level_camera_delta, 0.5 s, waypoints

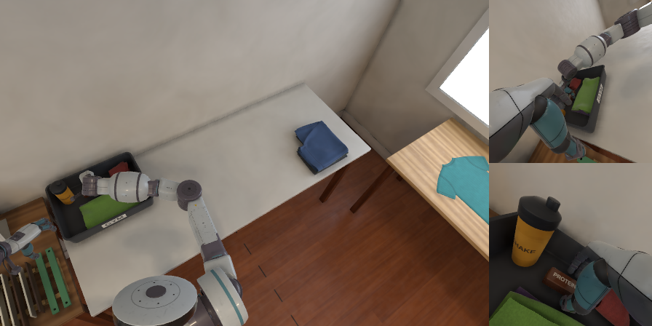R -680 1502 772, -3 100 6, -55 -7 83, 54, tips 21 21 153, 30 95 155, 5 95 155. L -712 1283 407, 3 99 13, -25 13 -96, 94, tips 21 -1 154, 30 -115 155, 6 -115 155. Base. Camera 1546, 7 84 54, 100 -8 0

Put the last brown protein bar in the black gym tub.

R502437499500500500501t500499501i500501500m500500500 L500500500500500500499t500500500i500500500m500500500 B500500500
